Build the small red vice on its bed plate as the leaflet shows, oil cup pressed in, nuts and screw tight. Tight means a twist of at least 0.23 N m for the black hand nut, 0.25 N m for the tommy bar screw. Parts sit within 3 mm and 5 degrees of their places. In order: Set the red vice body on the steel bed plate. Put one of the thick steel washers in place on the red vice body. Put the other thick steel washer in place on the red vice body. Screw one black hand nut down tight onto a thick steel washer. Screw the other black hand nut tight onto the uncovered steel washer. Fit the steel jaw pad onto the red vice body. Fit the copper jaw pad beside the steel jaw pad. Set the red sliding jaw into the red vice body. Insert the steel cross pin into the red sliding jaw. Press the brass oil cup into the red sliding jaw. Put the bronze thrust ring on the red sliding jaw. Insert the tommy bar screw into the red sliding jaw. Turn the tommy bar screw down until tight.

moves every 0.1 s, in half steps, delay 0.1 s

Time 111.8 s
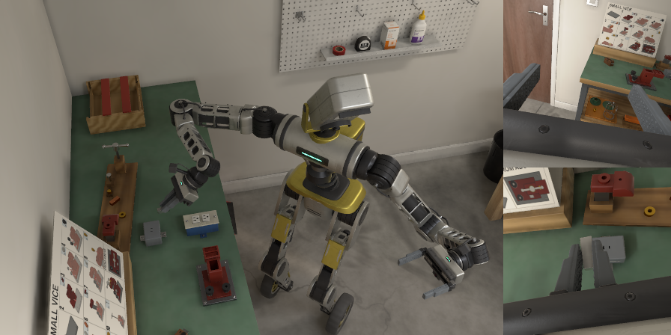C546 R428836530428564472464500593014e437801613 L611815451408507462463504593110e653855528

R597506454e499498394 Le500500500
R597510454500498500500e508482389 Le500500500
R597514454e517468387
R597520456e530458384
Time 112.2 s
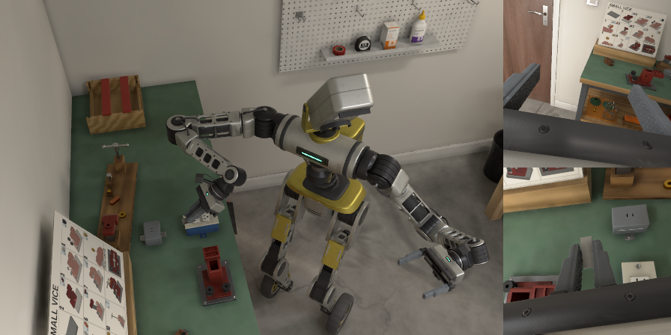C546 R453838519429564472463500593014e439798583 L611815451408507462463504593110e653855528

R594524458500500498500e546458383
R590532459e555464391
R585542464e561470400
R562546474e554480425
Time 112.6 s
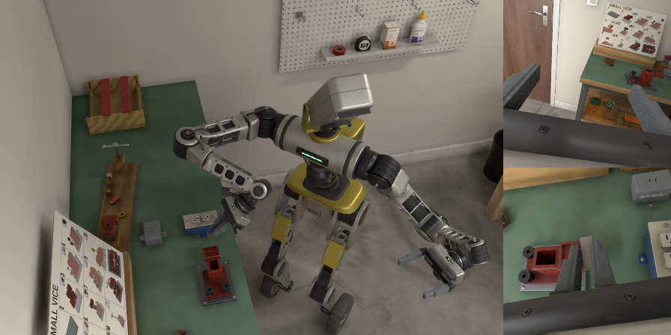C546 R472845510429564472463500593014e450790558 L611815451408507462463504593110e653855528

R536542485e536490454
R514526493e516498481
hold
R502500500500498500500
